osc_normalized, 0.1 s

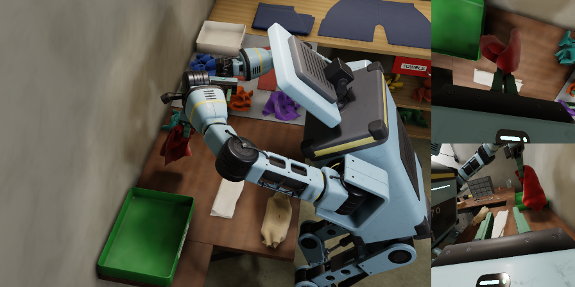R 519 -210 193, -12 99 0, 99 12 1, 42. L 583 51 242, 14 0 -99, 0 -100 0, 4. Base. Camera 260 1348 1387, 13 -74 -67, -98 -20 3

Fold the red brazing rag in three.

[0.000, 0.000, 0.000, 0.000, 0.000, 0.000, 0.24, -0.033, -0.020, 0.107, 0.001, -0.026, -0.002, 0.98, 0.000, 0.000, 0.000]
